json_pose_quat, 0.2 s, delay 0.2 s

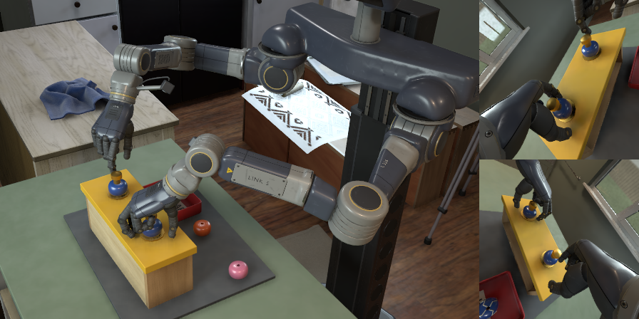R 543 -264 199, 1 0 -100, 87 49 0, 29, tips 15 17 124, 13 78 126, 6 43 74, -10 40 66, -21 39 60. L 599 -57 152, 0 -1 -100, -73 69 -1, 65, tips 14 -5 124, 23 -83 126, 6 -87 125, -10 -41 64, -21 -39 58. Base. Camera 1107 769 957, -56 -62 -54, -75 66 3
{"right": {"position": [0.543, -0.264, 0.199], "rotation": [0.004, 0.503, 0.864, 0.000], "gripper": 0.029, "thumb": [0.015, 0.017, 0.124], "index": [0.013, 0.078, 0.126], "middle": [0.006, 0.043, 0.074], "ring": [-0.010, 0.040, 0.066], "little": [-0.021, 0.039, 0.060]}, "left": {"position": [0.599, -0.057, 0.152], "rotation": [0.001, 0.395, -0.919, 0.007], "gripper": 0.065, "thumb": [0.014, -0.005, 0.124], "index": [0.023, -0.083, 0.126], "middle": [0.006, -0.087, 0.125], "ring": [-0.010, -0.041, 0.064], "little": [-0.021, -0.039, 0.058]}, "base": [0.000, 0.000, 0.000]}

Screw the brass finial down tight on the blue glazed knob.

{"right": {"position": [0.543, -0.231, 0.197], "rotation": [0.000, 0.499, 0.866, -0.001], "gripper": 0.027, "thumb": [0.014, 0.017, 0.124], "index": [0.016, 0.075, 0.125], "middle": [0.006, 0.044, 0.074], "ring": [-0.010, 0.041, 0.066]}, "left": {"position": [0.600, -0.055, 0.137], "rotation": [0.001, 0.395, -0.918, 0.001], "thumb": [0.016, -0.007, 0.124], "index": [0.023, -0.087, 0.126]}, "base": [0.000, 0.000, 0.001]}
